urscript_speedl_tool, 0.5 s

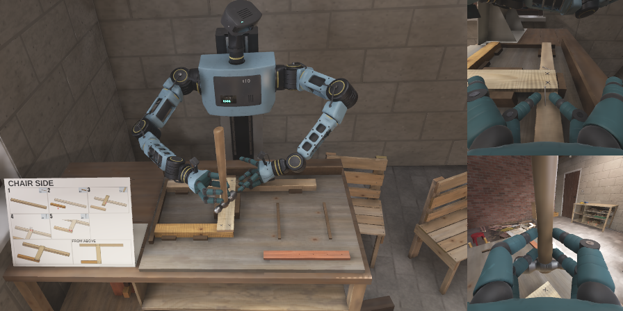R -85 881 939, 78 0 -63, -63 0 -78, 16, tips 19 -16 130, 19 16 131, -19 17 130, -19 -17 130. L -33 1005 1152, -95 31 5, 5 0 100, 112, tips 19 91 116, 19 -91 117, -19 -14 131, -19 14 131. Base. Camera 1083, -4 61 79, 100 6 0

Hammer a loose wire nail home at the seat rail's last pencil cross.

speedl(in_tool([0.000, 0.000, 0.000, 0.00, 0.00, 0.00]), a=5) # right
rq_move(252) # right
set_thumb([0.000, 0.000, 0.000]) # right
set_index([0.000, 0.000, 0.000]) # right
set_middle([0.000, 0.000, 0.000]) # right
set_ring([0.000, 0.000, 0.000]) # right
speedl(in_tool([-0.006, 0.001, 0.004, 0.00, 0.00, 0.00]), a=5) # left
rq_move(0) # left
set_thumb([0.000, 0.000, 0.000]) # left
set_index([0.000, 0.000, 0.000]) # left
set_middle([0.000, 0.000, 0.000]) # left
set_ring([0.000, 0.000, 0.000]) # left
set_base([0.000, 0.000, 0.000])
